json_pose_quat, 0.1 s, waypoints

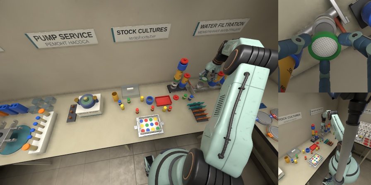R 518 -392 181, 1 0 -100, 92 40 1, 45, tips 0 -30 146, 27 15 147, -26 15 146. Base. Head -9 54. Camera 42 199 770, 58 -9 -81, -15 -99 0
{"arm": {"position": [0.518, -0.392, 0.181], "rotation": [0.003, 0.546, 0.837, 0.003], "gripper": 0.045, "thumb": [0.000, -0.030, 0.146], "index": [0.027, 0.015, 0.147], "middle": [-0.026, 0.015, 0.146]}, "base": [0.000, 0.000, 0.000], "head": [-0.150, 0.950]}

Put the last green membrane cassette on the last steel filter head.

{"arm": {"position": [0.518, -0.392, 0.175], "gripper": 0.030, "thumb": [0.000, -0.022, 0.144], "index": [0.015, 0.008, 0.143], "middle": [-0.015, 0.010, 0.142]}}
